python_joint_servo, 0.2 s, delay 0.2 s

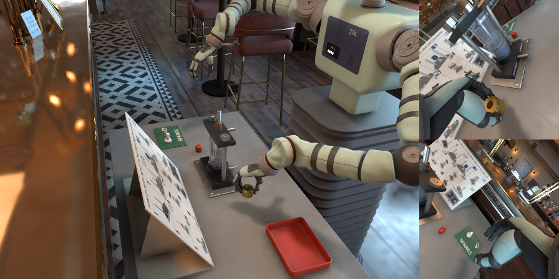R joints 52 83 -55 124 75 -67 72, 449 -278 263, 0 0 -100, 99 17 0, 38, tips 13 14 105, 20 65 105, 6 65 106. L joints 38 53 -64 105 49 -52 50, 438 160 68, -1 0 -100, -84 54 1, 28, tips 12 -18 104, 20 -58 105, 5 -59 105. Torso joints 352. Base. Camera 783 818 750, -26 -78 -56, -95 31 1
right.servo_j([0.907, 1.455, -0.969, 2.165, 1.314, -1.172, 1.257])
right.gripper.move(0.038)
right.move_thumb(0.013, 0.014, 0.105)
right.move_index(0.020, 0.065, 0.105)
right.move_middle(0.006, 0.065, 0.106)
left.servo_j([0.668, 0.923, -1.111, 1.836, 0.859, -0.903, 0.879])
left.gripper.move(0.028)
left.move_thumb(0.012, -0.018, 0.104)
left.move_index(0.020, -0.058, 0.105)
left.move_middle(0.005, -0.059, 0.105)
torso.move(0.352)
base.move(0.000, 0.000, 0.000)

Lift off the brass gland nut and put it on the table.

right.gripper.move(0.039)
right.move_thumb(0.013, 0.013, 0.105)
right.move_index(0.020, 0.066, 0.105)
left.servo_j([0.593, 0.830, -1.106, 1.710, 0.721, -0.844, 0.897])
left.gripper.move(0.013)
left.move_thumb(0.014, -0.039, 0.098)
left.move_index(0.018, -0.047, 0.102)
left.move_middle(0.006, -0.049, 0.102)
